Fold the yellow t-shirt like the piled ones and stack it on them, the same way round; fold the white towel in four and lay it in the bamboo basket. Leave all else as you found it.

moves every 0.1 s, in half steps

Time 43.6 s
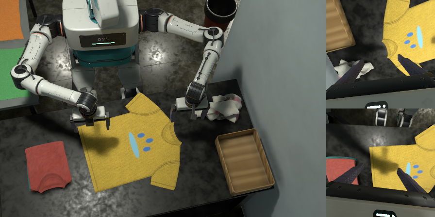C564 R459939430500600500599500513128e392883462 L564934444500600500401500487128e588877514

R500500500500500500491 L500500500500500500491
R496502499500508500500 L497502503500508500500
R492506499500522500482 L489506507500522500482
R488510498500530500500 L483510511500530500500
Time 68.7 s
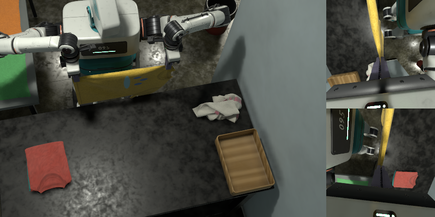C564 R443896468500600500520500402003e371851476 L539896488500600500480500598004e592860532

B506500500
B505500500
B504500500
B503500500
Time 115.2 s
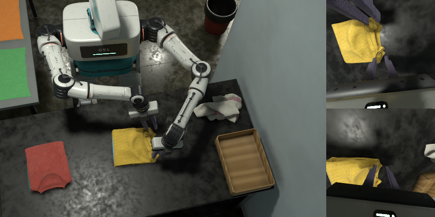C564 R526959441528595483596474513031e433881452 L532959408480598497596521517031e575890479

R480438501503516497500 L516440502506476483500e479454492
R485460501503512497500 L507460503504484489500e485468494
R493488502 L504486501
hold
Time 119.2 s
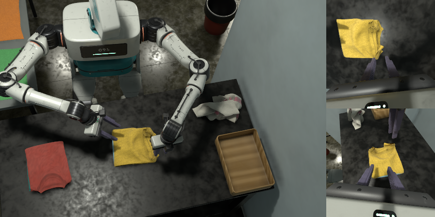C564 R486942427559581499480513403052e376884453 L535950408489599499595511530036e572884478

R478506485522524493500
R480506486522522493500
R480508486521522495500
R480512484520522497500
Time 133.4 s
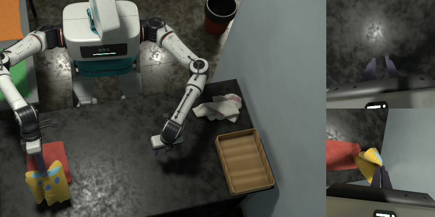C564 R422900367516583446522444420005e371864463 L535950408489599499595511530036e572884478

R534498540506502502500
R537500544507502503500
R540500547509502503500
R543502552509502503500
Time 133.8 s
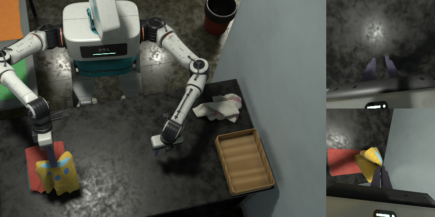C564 R429901375513586450522448417005e373861464 L535950408489599499595511530036e572884478

R542500558512502502500
R542500560512502502500e519476507
R543502563514502503500
R543502569514502503500
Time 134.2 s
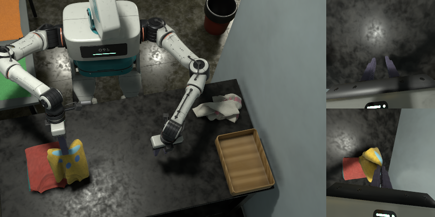C564 R440901390510590459521457412005e377857466 L535950408489599499595511530036e572885478

R542500571516502504500
R541502573516502504500
R542504575518502504500
R539504579518504503500
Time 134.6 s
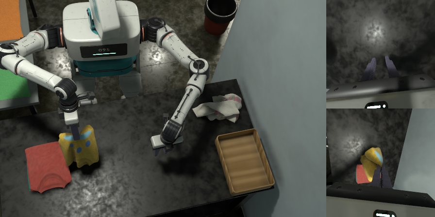C564 R448901405507594468521467408005e382853466 L535950408489599499595511530036e572884478

R538506582520504503500e526482505
R537508584520502503500e526482503
R533508583520502503500e525486503
R528508581520502503500
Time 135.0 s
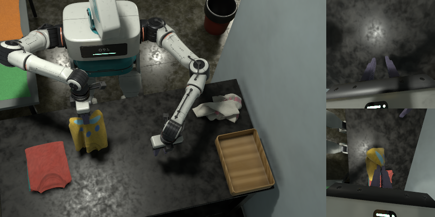C564 R457903425503599484519483403005e387849467 L535950408489599499595511530036e572884478

R523506581522502504500
R519506582522502504500
R515506580522502504500
R513508580522502504500
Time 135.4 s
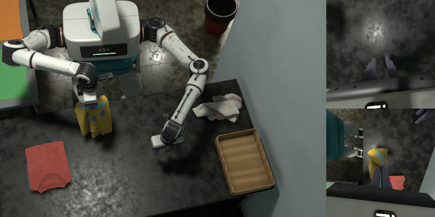C564 R461905443500600499518500402005e390848467 L535950408489599499595511530036e572885478

R509508578522502504500e508494501
R508506576520500503500e506494502
R506506570520500503500e504498501
R503508567518502503500
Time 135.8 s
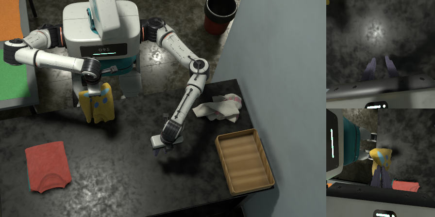C564 R462906458497599513517513402005e392847468 L535950408489599499595511530036e572884478

R501510560516502502500
R499512555515500501500
R497516548512500502500
R498518540510500502500
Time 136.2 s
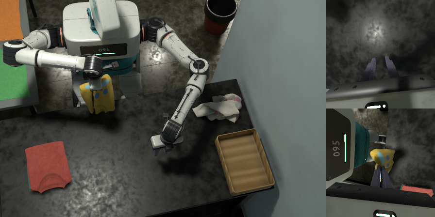C564 R462909471496597524516524404005e391848467 L535950408489599499595511530036e572884478

R499522521
R500526500
R502528488
R503528482
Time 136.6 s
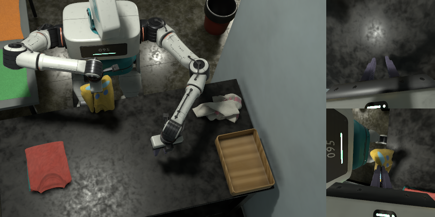C564 R462914472496597525516526405005e391850465 L535950408489599499595511530036e572884478

R505526476e507508492
R506524468
R507524464
R507526464
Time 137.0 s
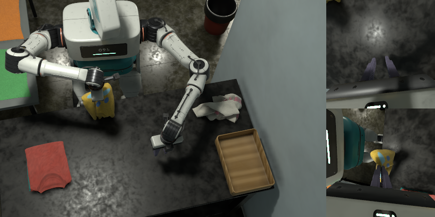C564 R464921464496597526516526405005e393853463 L535950408489599499595511530036e572884478

R506526462
R506524460
R507526458
R508528456
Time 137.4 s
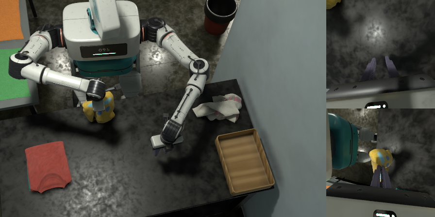C564 R465927455496597526516526405005e395857459 L535950408489599499595511530036e572884478

R508528456
R508528456e519514488
R508530456
R508534456
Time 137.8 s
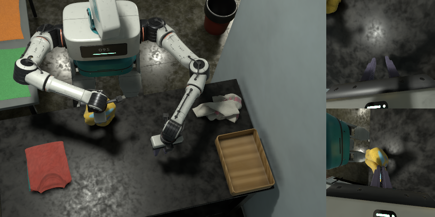C564 R467933445496597526516526405005e400861456 L535950408489599499595511530036e572884478

R508534456
R507534458
R507534458
R507536458
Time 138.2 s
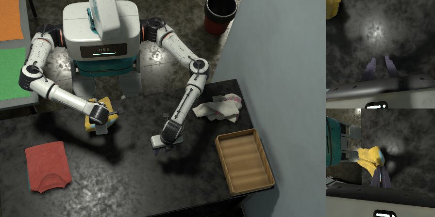C564 R468941436496597526516526405005e404867452 L535950408489599499595511530036e572884478

R506536460
R506534460
R508534462
R508534462
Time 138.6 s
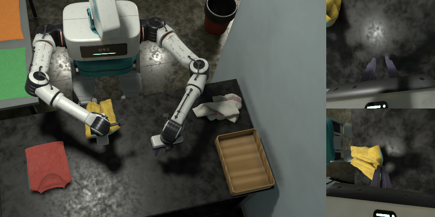C564 R470948428496597526516526405005e409874450 L535950408489599499595511530036e572884478

R508532462
R505532463
R504532465
R506530466
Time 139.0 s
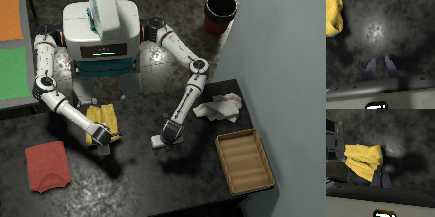C564 R471956419496597526516526405005e415880448 L535950408489599499595510530036e572884478

R506528468
R505526470
R504524472
R505524474
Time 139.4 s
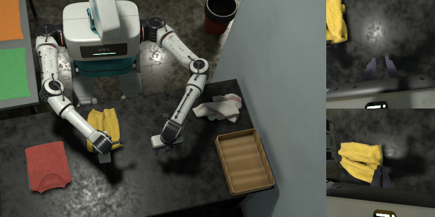C564 R472962413496597526516526405005e421887448 L535950408489599499595511530036e572884478

R505522476
R503518480
R502512488
hold
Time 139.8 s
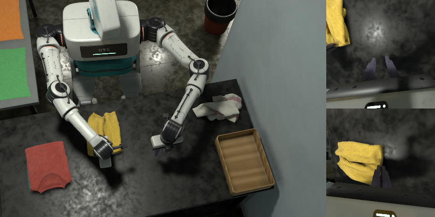C564 R473965409496597526516526405005e427892449 L535950408489599499595511530036e572884478

hold
hold
hold
R501498498500500500513 L491498501506488502500
R501498496500500500529 L482496502511476504500
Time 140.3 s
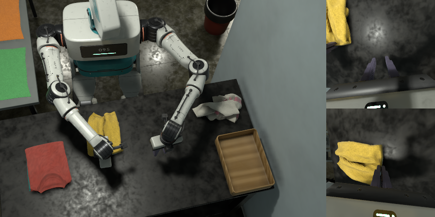C564 R473965409496597525516526405005e427892449 L534949408488599501593511536036e571884478

R501498498 L476494502513472505500
R501496498500500500531 L476494502514470503500
R501492498 L473494503514470503500
R500490500 L470494501513472505500
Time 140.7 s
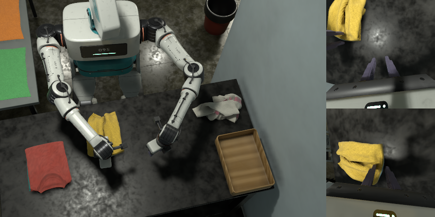C564 R473964409496597525516526405036e428892449 L528948409484598508582508557036e566885474

R498488499 L468496501513472505500
R496488499503500499500 L468496501513472505503
R494488498503502497500 L465496502513472505500e475496486
R494488500 L463498501513472505500
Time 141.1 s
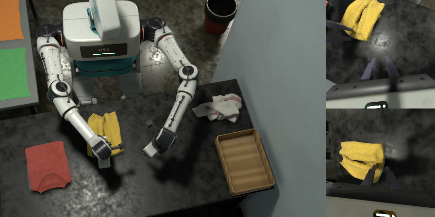C564 R472961408497596527516527405036e427891449 L520947409478597514567504574037e561885471

R490486498501500498500 L462498499512472502500
R486486497501500496503 L462502499514470503500
R484488496503500497500 L461504501513470505500
R484492496503502497500 L461506502513472505500
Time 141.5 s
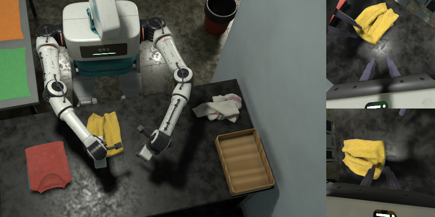C564 R469958408499596528516527405039e424889448 L513947409473595518551498586039e555887468

R482494496 L461506501513472505500
R479494494501500498500 L460508500511472504500
R479496494503500497500 L461510501511472504500
R480498497 L463512501513472505500
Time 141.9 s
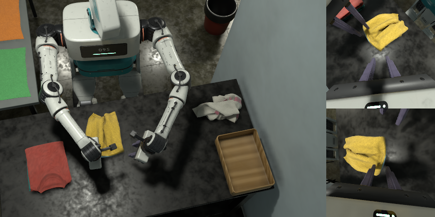C564 R465957407501596530516529406039e420889447 L503950409465591520529490595039e552889467

R478502496501502498500 L467514498513472505500e491508497
R478502496501502498500 L468516501513472505500
R481504495503500497500 L470516501513470505500
R482506497503500497500 L471518502513472505500
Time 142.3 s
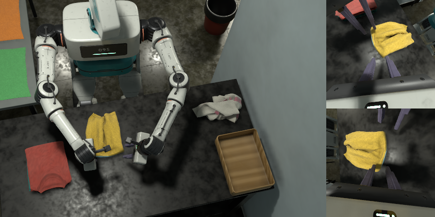C564 R461958406503595531516530406039e416889447 L497953410458588521510482598039e551892466

R484510498 L475518499513472505500
R484510496501500498500 L477518500513472505500
R488512498 L480518501511472504500
R492512499501502498500 L482518502509476503500
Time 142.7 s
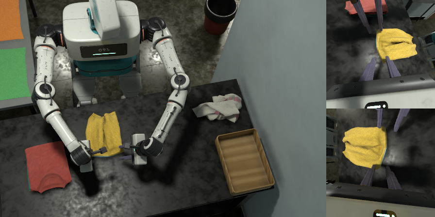C564 R457960405505595532516530406039e412890446 L491957410450584519488471595039e553895466

R493512502 L484518503506486502500
R496512500 L489516502
R500508500 L496508500
hold
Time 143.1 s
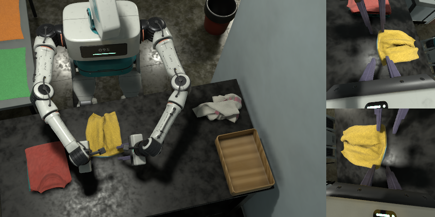C564 R456962405505595532516531406039e411891446 L489960410449584518484469594039e554897466

hold
hold
R502506507502498501500e502494501 L500514506e497498501
R501514513 L498526512503500499500
R501518513 L498526512
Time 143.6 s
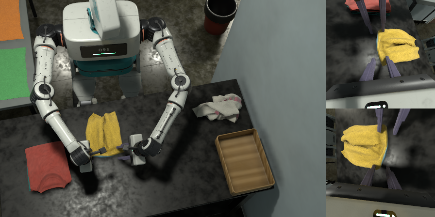C564 R457963406505594532516531406039e411890446 L489962411449584519484469594039e554897467

R499518508 L499520508
R499514504 L499516504
R499510502 L499512502
R500506500 L500506500
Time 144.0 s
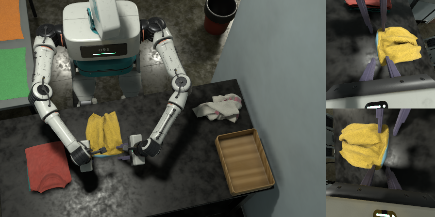C564 R457967408505594532516531406039e409891446 L489966413449584519484469594039e555899467

R500504500500500500494 L500502500500500500494
R501502503 L499500502
R500502506500500500488 L500500506500500500488
R500500506 L500500506
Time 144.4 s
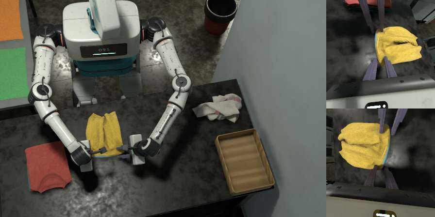C564 R457968409505594532516531406027e409891446 L489967413449584520484468594027e555899467

R500500506500500500494 L498502506498500499494
R498502506 L498502506
R498502506500500500492 L500502504500500500492
R500502506 L500502506
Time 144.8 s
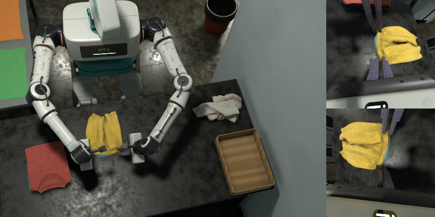C564 R456968410505594532516531406013e407891446 L488967414449584519484469594014e557899468

R500502506500500500494 L500504506500500500493
R500502506500500500494 L500502506500500500493
L500502506
R499500502500500500495
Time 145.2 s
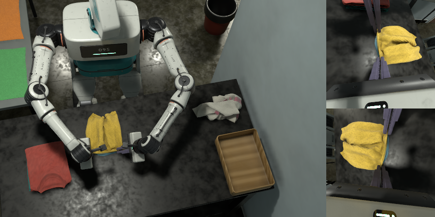C564 R456968411505595532516531406004e406890446 L488967416449584519484469594004e558899468

hold
hold
hold
hold
R497488501498504499500 L499488502500504500500
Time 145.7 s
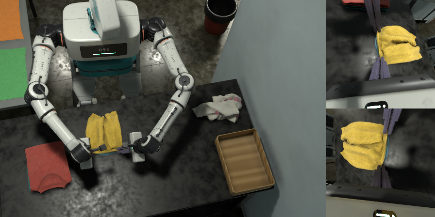C564 R456968411505595532516531406003e405890446 L488967416449584519484469594004e558899468

R497474501 L500474504498506499500
R497466501496502499500 L500466504496504499495
R499466504 L503464503
R496462505496500499500 L502462505496500499500e512470509
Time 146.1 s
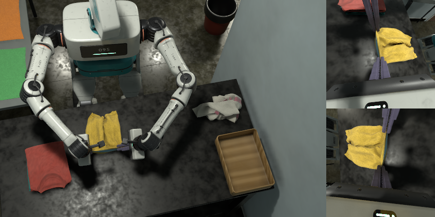C564 R456961412506595530514529405003e402886447 L489961417450585519486471595004e559896469

R498460506496500500500 L500460506494500500500
R497458507494500500500 L499458508494500500500
R497456509494500500500 L500458511494500500500
R496454511494500498500 L500456513494500500500
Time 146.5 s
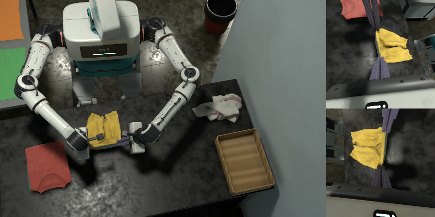C564 R455951414507597525514524404003e397879449 L488950419451586514486476596003e563890472

R495454513492498499500 L500454513492498499500
R495452513492498499500e477460517 L497452514493498497500e515466516
R496450511492500499500 L497450514493500497500e512466515
R494448511492500499500 L495450513492500499500e511466517
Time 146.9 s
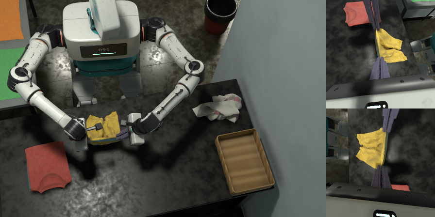C564 R454940416508598518515517403003e392871452 L488939422452587508485483597003e567883475

R494446511490498498500 L496448511490500498500
R494444511490498498500 L496444511490500498500
R495442509489500500500 L494444511490500498500
R493442508489500500500 L493444508488500498500
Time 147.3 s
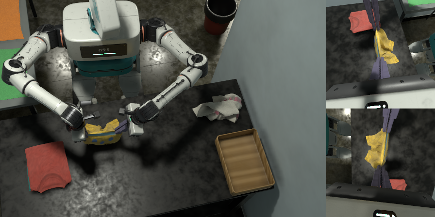C564 R453927419508599510516509402003e388865456 L487927424453588501484491598003e569876479

R490444505489498500500 L492444505488500498500
R487442500487498500500 L489442502488500498500e497464514
R485440494485500501500 L484442496485500499500
R478440490483500500500 L478440490484498498500
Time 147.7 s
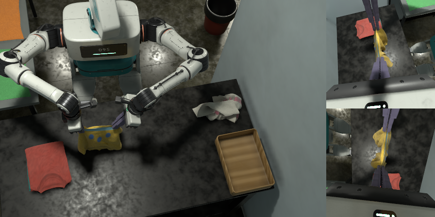C564 R450916419508600501517500401003e384858461 L484916424454588492484500599003e568869481

R474442484484498498500 L474442484484498498500
R470450478484498498500e478480526 L471450481483498500500
R467462475483498500500 L467460479483498500500
R468472471483498500500 L465472474483498500500e473476498
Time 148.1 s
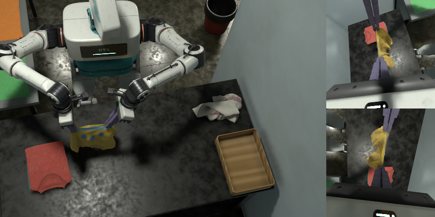C564 R443904413509599487518485403003e379854466 L477904420455587479482514597003e563863482

R464482465485498499500 L464480470485498499500
R460486459485498499500 L463486463485496499500
R460488453485496501500 L458488457485496501500
R459490449485496501500 L458490452485498501500
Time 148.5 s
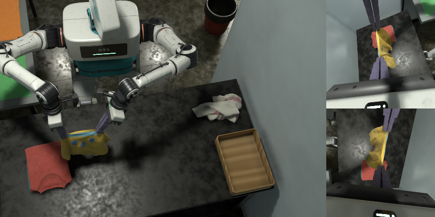C564 R434901404510597477521475405003e374855468 L468901411456584469480525595003e556860479

R458494446487498500500 L459492450487498500500
R459496449487498500500 L461496451487496500500
R459496449485498499500 L460496453485496499500e457492488
R462498452485498499500 L460498458485498499500e457494490
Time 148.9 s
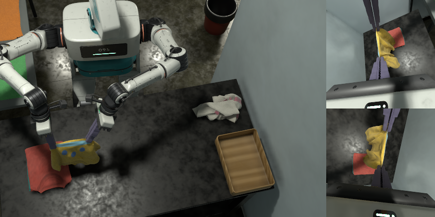C564 R425900393512594467522466409003e370858468 L459900401457581460479534592003e545860475

R461500456487500500500 L462498458485498499500e457500488
R463500456487500501500 L464502459488498498500e457504488
R465500457487498500500 L464500459488498498500e455504490
R464500459489498500500 L465500461488498498500
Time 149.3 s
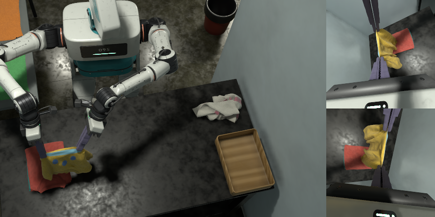C564 R417900383512591459523458412003e367861469 L450900392459578453478542588002e535860473

R466500460489500500500 L467500462490498498500
R469500458487500500500 L470500461489498500500
R470502459490500498500 L470500461489498500500
R474500461490500498500 L473502462490498498500
